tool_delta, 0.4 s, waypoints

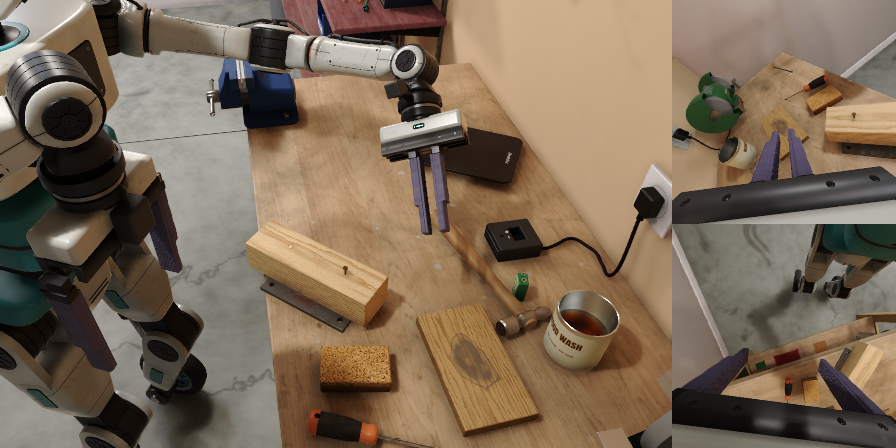R -219 493 387, 0 100 0, 30 0 95, 128. L 146 597 622, 9 57 -81, -91 38 17, 15. Camera 754, 0 69 72, 100 1 0

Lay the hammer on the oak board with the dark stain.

L494499499501500497535
